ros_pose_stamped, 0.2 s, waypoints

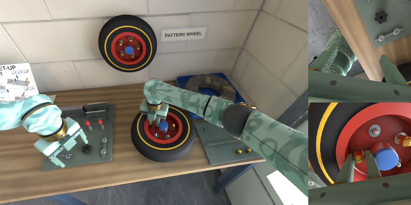R 511 -74 102, 0 0 -100, -43 -90 0, 23. L 374 227 187, -1 0 -100, 77 -64 0, 87. Base. Head -9 47. Camera 111 -12 675, 67 -10 -73, -15 -99 0
right_pose: {position: {x: 0.5115, y: -0.0736, z: 0.1016}, orientation: {x: -0.975, y: 0.221, z: 0.001, w: 0.001}}
right_gripper: {position: 0.0232}
left_pose: {position: {x: 0.3742, y: 0.2269, z: 0.1868}, orientation: {x: -0.904, y: -0.427, z: 0.003, w: 0.000}}
left_gripper: {position: 0.0866}
base: {forward: 0.0000, left: 0.0000, turn_left: 0.000}
head: {pan: -0.151, tilt: 0.822}

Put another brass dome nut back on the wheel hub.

right_pose: {position: {x: 0.5113, y: -0.0742, z: 0.1021}, orientation: {x: -1.000, y: -0.030, z: 0.001, w: -0.002}}
right_gripper: {position: 0.0235}
left_pose: {position: {x: 0.3740, y: 0.2269, z: 0.1869}, orientation: {x: -0.904, y: -0.427, z: 0.003, w: 0.000}}
base: {forward: 0.0001, left: -0.0001, turn_left: 0.000}
head: {pan: -0.154, tilt: 0.821}
